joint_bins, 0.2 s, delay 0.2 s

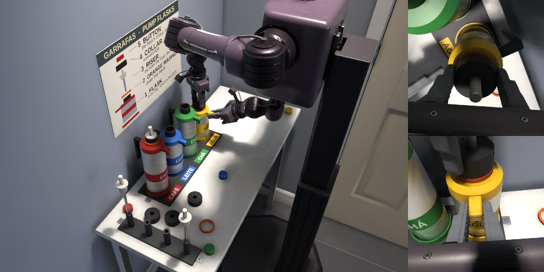R joints 11 34 -95 97 75 -34 34, 375 -114 150, 87 0 -48, -1 -100 0, 17. L joints 84 -16 -122 63 -60 8 -130, 439 -111 198, 0 0 -100, 85 -53 0, 53. Torso joints 938. Base. Camera -155 964 1111, 35 -66 -67, -89 -47 0

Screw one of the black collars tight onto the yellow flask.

128 128 128 128 128 128 128 115 128 128 128 128 128 128 128 160 128 128 128 128
